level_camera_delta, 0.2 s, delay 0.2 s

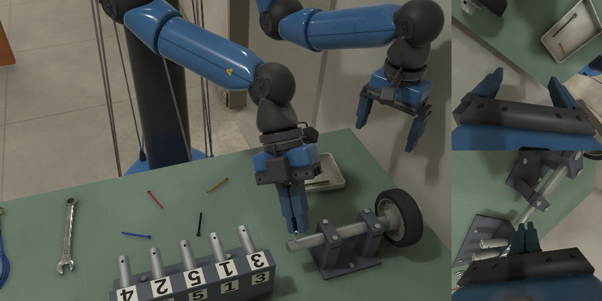R 111 557 433, 19 76 -62, 86 -43 -27, 6. L 307 544 644, 0 100 -3, -72 2 69, 94. Camera 661, -1 68 74, 100 1 0

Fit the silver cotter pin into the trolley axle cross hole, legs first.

R500520500500500500494
